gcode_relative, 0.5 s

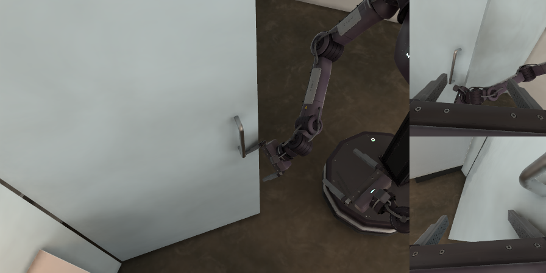R 625 -72 844, 68 -23 -69, 18 -87 47, 110. L 475 175 1201, 29 -95 -12, -93 -31 20, 110. Camera 880 523 2344, -7 -47 -88, -92 36 -12

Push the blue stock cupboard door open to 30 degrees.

T1 G91 G1 X-1.6 Y-83.9 Z1.0 A0.7 B1.5 C-0.2 S110.0
T2 G91 G1 X0.0 Y0.7 Z-0.1
